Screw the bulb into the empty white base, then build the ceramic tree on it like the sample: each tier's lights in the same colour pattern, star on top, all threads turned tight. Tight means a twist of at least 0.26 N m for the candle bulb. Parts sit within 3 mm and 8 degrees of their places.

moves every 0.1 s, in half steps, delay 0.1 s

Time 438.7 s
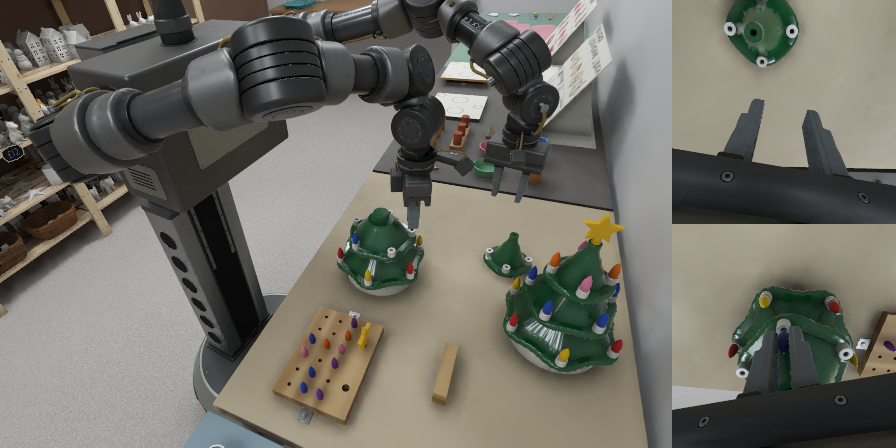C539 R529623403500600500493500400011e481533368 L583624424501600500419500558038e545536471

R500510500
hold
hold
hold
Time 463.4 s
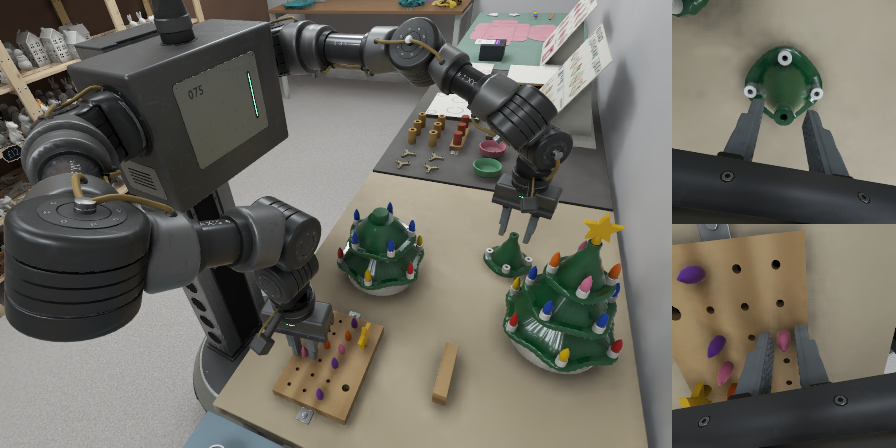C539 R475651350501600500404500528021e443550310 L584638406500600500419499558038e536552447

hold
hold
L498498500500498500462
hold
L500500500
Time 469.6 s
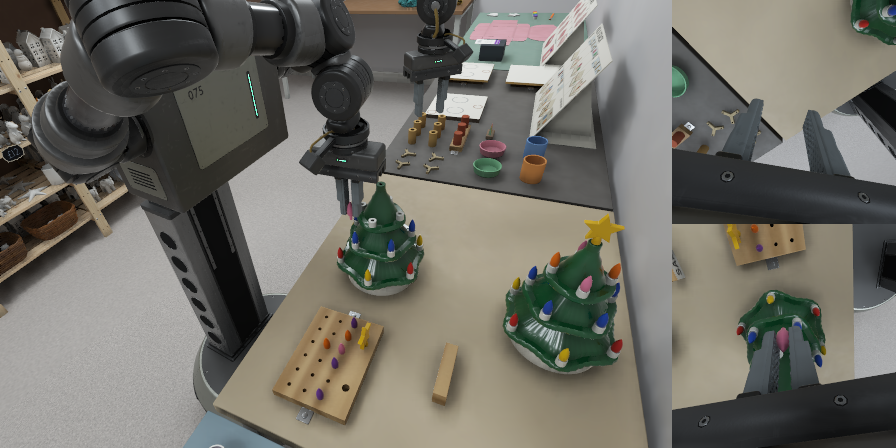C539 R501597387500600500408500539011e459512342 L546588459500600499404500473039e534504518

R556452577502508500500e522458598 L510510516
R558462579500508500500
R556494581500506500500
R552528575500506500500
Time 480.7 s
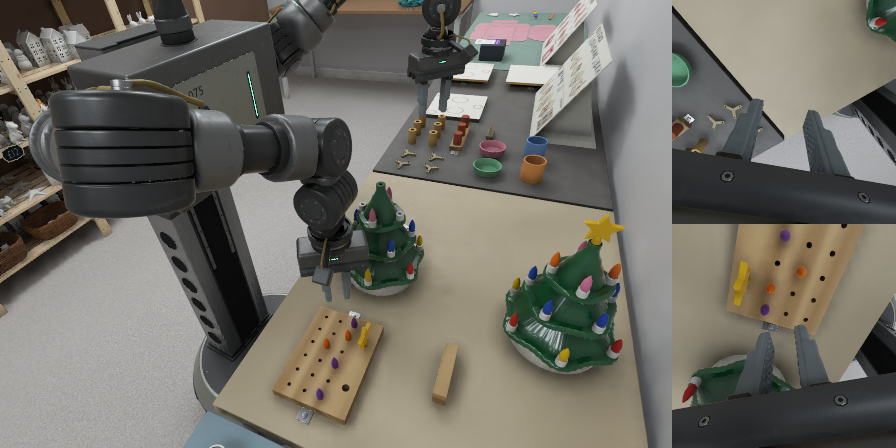C539 R490632363500600501401500485021e455532324 L548589462500600500405500469039e534506521

R471584451500472500500
R481572466498480500500
R492556484
R498534496
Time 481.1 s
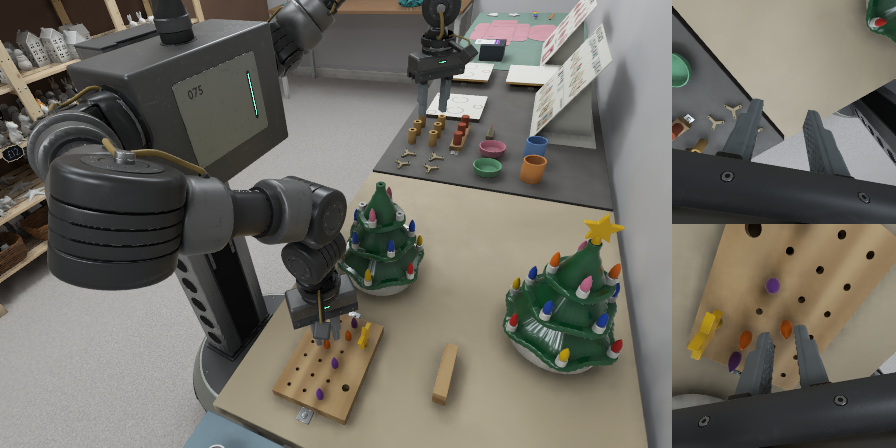C539 R485649354500600500405500467021e451545317 L548589462500600500405500469039e535506521

hold
R500502502500500498500
hold
hold
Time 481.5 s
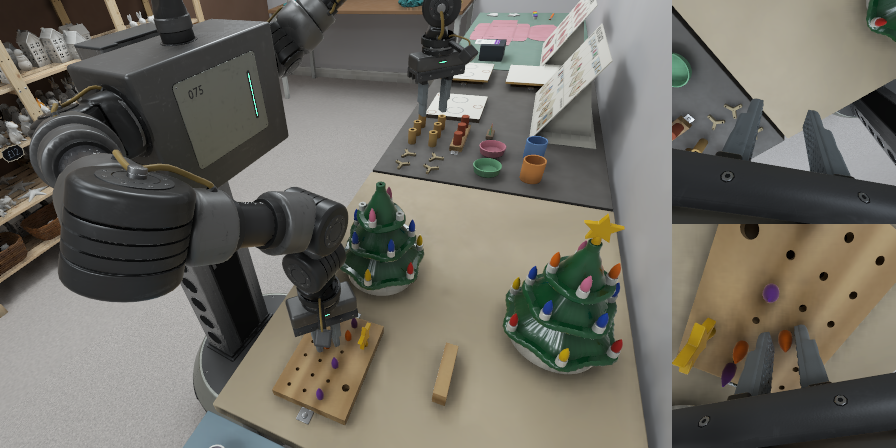C539 R485651354500600500405500467021e452547316 L548589462500600500405500469039e535506521

R500498500
R498498500500500500488
hold
hold
hold
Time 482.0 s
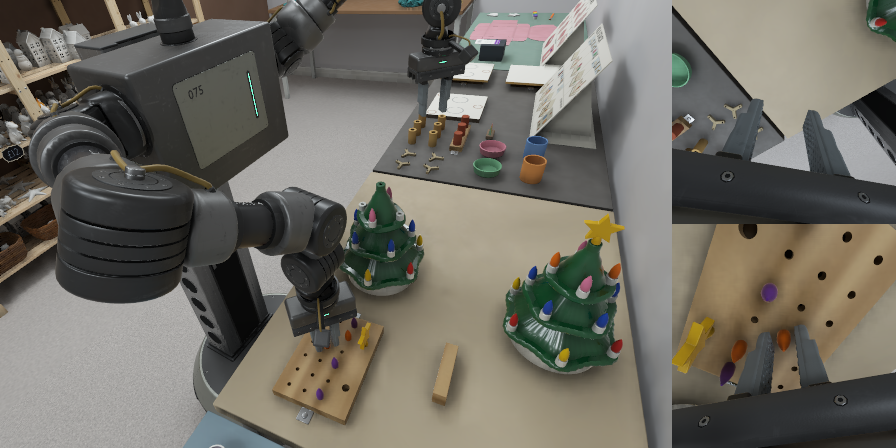C539 R485651354500600500405500467012e451547316 L548589462500600500405500469039e535506521

R500498500
R500482500
R500460502500500500497
R506432514500494500500
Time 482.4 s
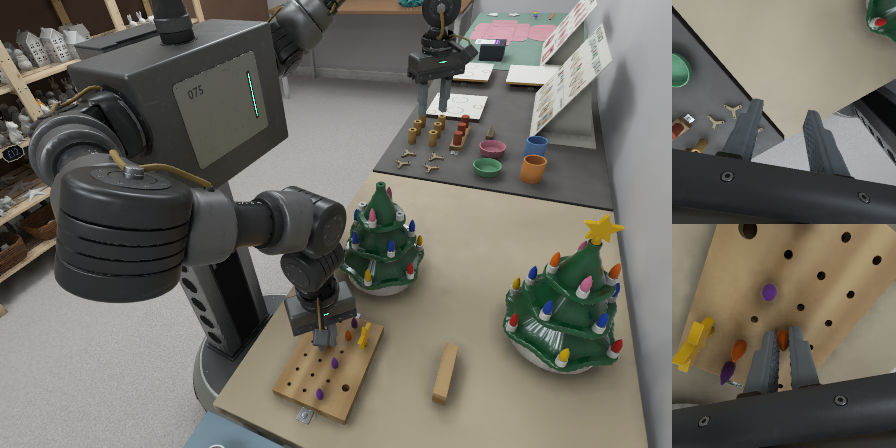C539 R485650354500600500405500467011e451546316 L548589462500600500405500469039e535506521

R511414528500488500500e502432522
R517406546500482500500e511424534
R519410558500478502500e517430542
R523416568500474502500e525436549
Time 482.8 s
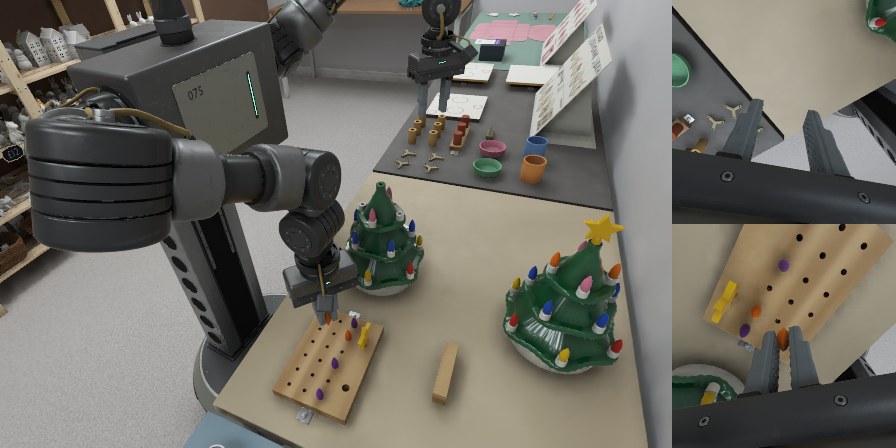C539 R487634359501600500408501461011e451534320 L548589462500600500405500469039e535506521

R528424571500472500500e527442555
R530428577500470500500e529444561
R530434579500468500500e527450563
R530436583500466500500e527454567
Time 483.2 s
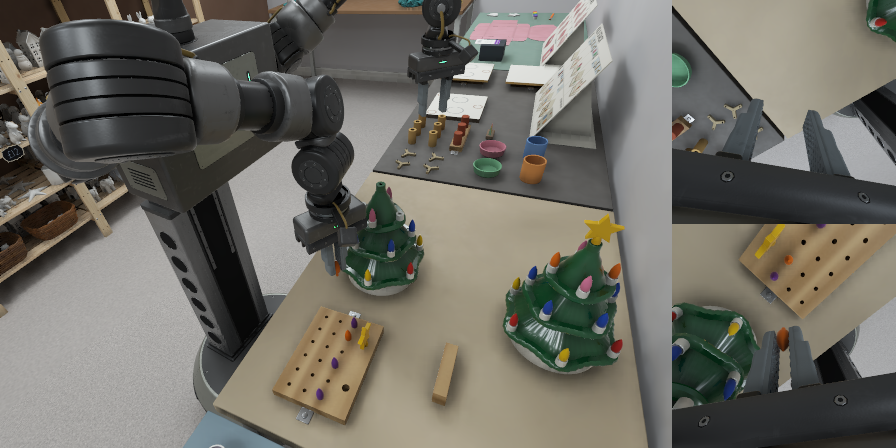C539 R492618374500600500417500444011e456521331 L548589462500600500405500469039e535506521

R532442585502466500500e528460571
R534446589502466500500
R534454591500464500500
R532468589500466500500
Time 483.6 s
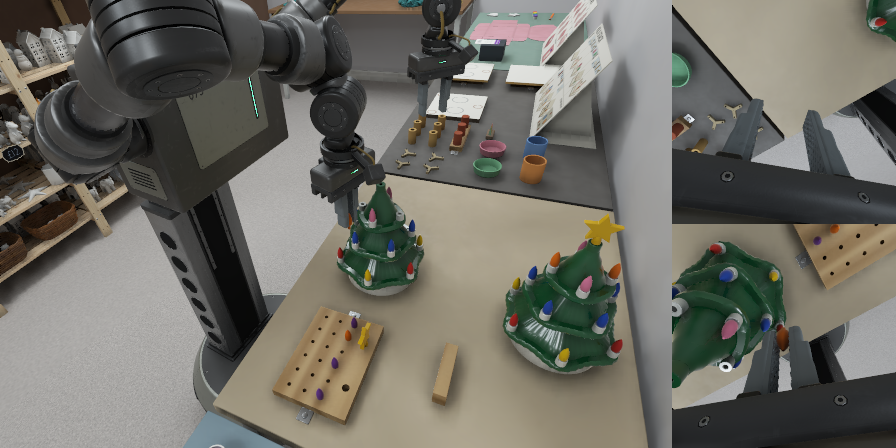C539 R498605391500600501433501425011e462512346 L548589462500600500405500469039e534506521

R528484581500468500500
R521504556502478500500
R511518530502488500500
R504516508
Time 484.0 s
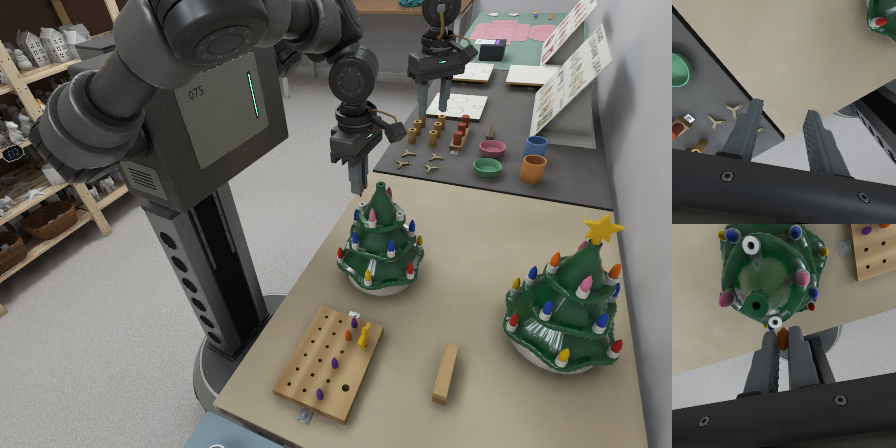C539 R504601407500600500451500413011e468510360 L548589462500600500405500469039e535506521

R500508500
hold
hold
R498510504
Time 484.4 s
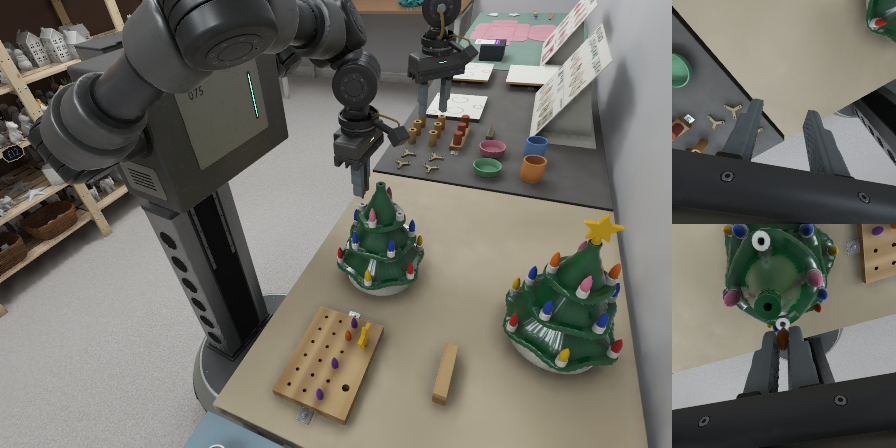C539 R504604408500600501453501412011e469512361 L548589462500600500405500469039e535506521

R498522504
R498528502
R500526500
R500520500
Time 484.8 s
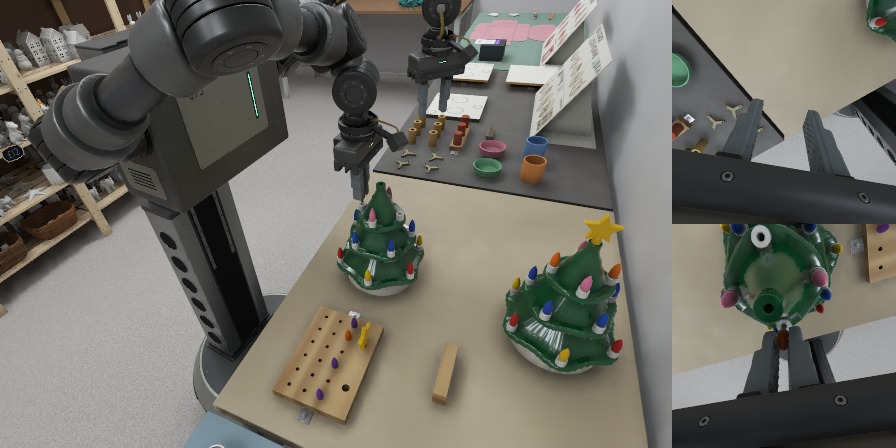C539 R504607409500600501452501412011e471514361 L548589462500600500405500469039e534506521

R500514500
hold
hold
hold
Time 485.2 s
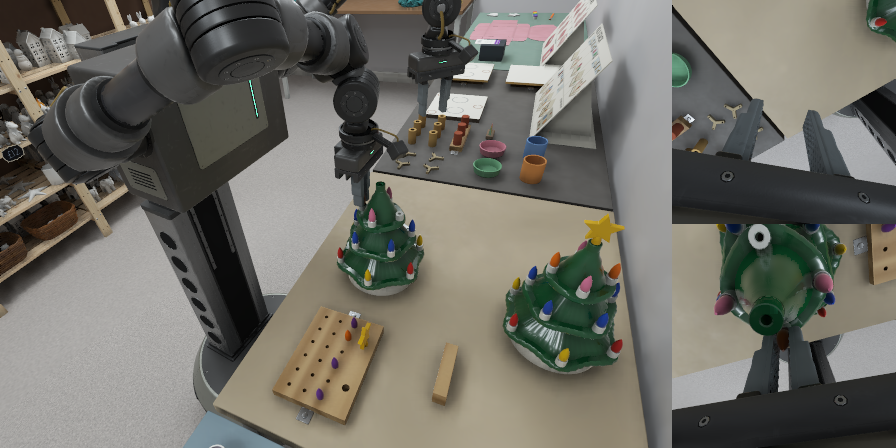C539 R504610409500600501452501412011e472516361 L548589462500600500405500469039e535506521

R500500498500500500510
Re498492504
hold
hold
